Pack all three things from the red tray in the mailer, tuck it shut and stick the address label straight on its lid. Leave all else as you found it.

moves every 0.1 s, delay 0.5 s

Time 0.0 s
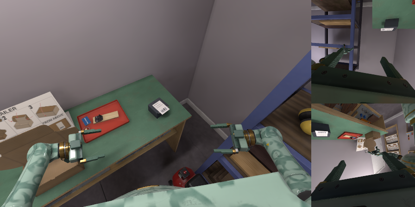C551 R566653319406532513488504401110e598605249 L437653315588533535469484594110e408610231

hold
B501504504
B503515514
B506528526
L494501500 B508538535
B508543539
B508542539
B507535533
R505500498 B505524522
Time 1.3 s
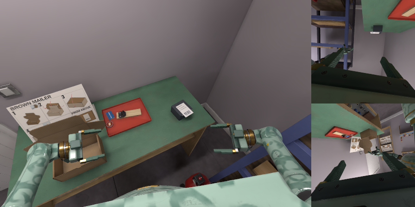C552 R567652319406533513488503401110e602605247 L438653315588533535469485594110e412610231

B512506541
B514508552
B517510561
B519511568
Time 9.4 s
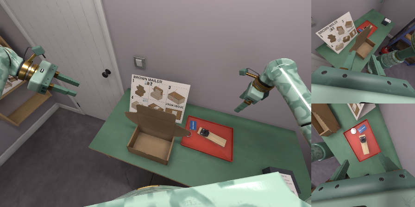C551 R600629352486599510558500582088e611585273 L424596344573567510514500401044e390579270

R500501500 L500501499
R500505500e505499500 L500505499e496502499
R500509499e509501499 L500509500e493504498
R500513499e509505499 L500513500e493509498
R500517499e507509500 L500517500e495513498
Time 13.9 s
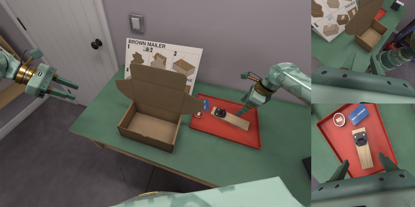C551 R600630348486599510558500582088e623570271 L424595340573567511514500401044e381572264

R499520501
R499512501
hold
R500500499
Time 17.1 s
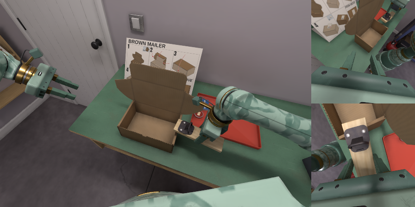C551 R543626311482598505548504587058e613582275 L424595340573567511514500401044e381572264

R454502530507496498500
R458502528507497498500
R474500517504498499500
R492499506502499500500
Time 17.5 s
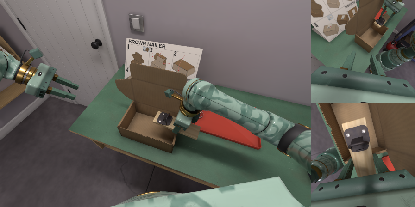C551 R520625324486598512543495590058e592589289 L424595340573567511514500401044e381572264

hold
hold
hold
hold
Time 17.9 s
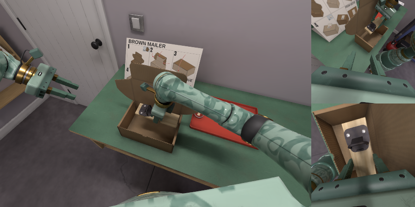C551 R503626336489598518538487592058e571590297 L424595340573567510514500401044e381572263

R499521497500499500500
R499542494
R499551494500499500500
R500549497
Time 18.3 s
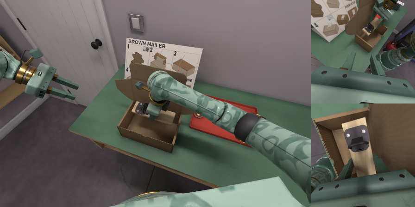C551 R498626339489597521536484592058e569590298 L424595340573567511514500401044e381572264

R501541499
R501530499
R500515499
hold
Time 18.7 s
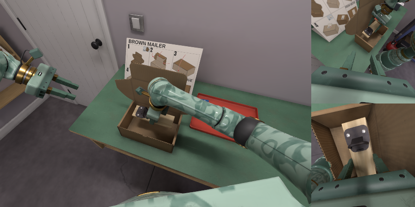C551 R498636338490597520536485592058e568594294 L424595340573567510514500401044e381572264

R500499499
hold
R500500500500500500514
R500500500
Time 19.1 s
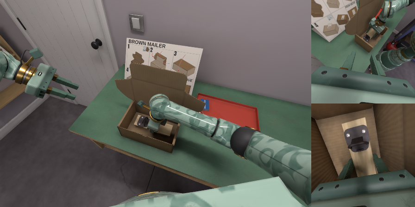C551 R498652337490597520535485592058e567598290 L424595340573567510514500401044e381572263

hold
hold
R501496500
R500476500
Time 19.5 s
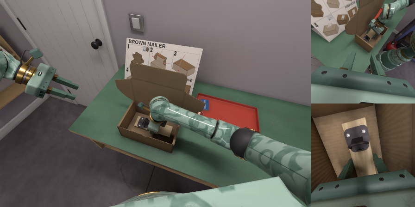C551 R498655337490597520535485592058e567598289 L424595340573567511514500401044e381572264

R500454500
R501445500
R504446499500499500500
R516457494500494497500
R531471488501488495500
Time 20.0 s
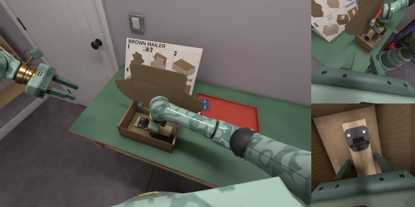C551 R498654337490597520535485592072e567598289 L424595340573567511514500401044e381572264

R543487484502485493500
R548499482501483492500
R549504481501482492500e542496482
R549505481502482492500
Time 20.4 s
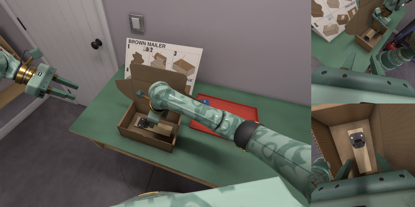C551 R499633337489597521535484593072e569594294 L424595340574567511514500401044e381572264

R549505482502482492500
R548505482501482492500
R548505482502482492500
R548505484502482492500
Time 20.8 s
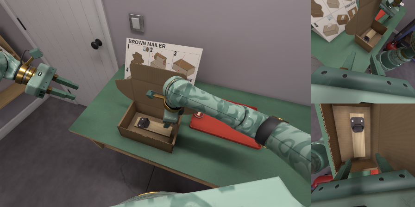C551 R515626331493597522513479597072e584589293 L424595340574567511514500401044e381572264

R545504489502482493500
R541503496502482493500
R536503506502482492500
R531503516502482492500
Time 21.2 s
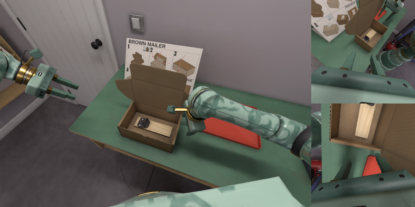C551 R533628324498597523488477596072e603586283 L424596340574567511514500401044e381572264

R526503526502482492500
R522503534503482493500
R518502540503482493500
R515501544503482492500
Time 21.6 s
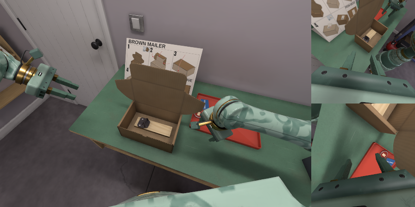C551 R554630319502596527457477587072e619576272 L424596340574567511514500401044e381572264

R510501546503482492500
R507501547503483492500
R502500547503483492500
R499500547503482492500
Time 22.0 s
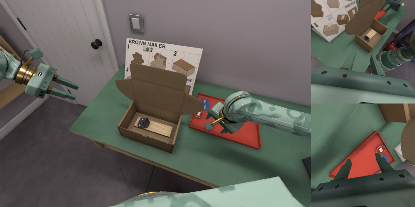C551 R566632329506595531433481572072e623571271 L424596340573567511514500401044e381572264

R496500546503482492500
R494499543502484492500
R495499527502490495500
hold
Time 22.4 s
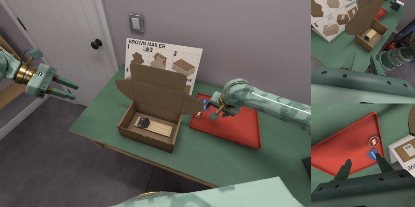C551 R572633348508593535415488551072e618573277 L424596340573567511514500401044e381572264

R499499500
hold
hold
hold
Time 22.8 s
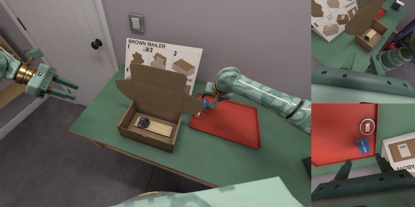C551 R571633367510591540404498527072e608576287 L424596340573567511514500401044e381572264

hold
hold
hold
R500519501500499499496
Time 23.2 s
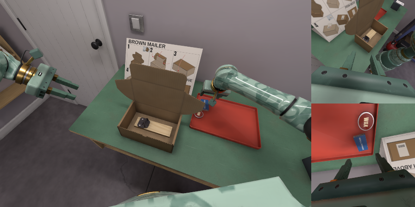C551 R570633370510591541403500524072e607576288 L424596340573567511514500401044e381572264

R500537503500498499500
R500543504500498500500
R501538504
R502530504
R502523505
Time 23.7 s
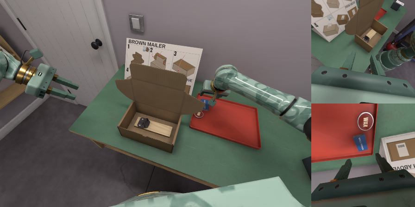C551 R570633370510591541403499524072e607576288 L424596340573567511514500401044e381572264

R501513503
hold
hold
hold
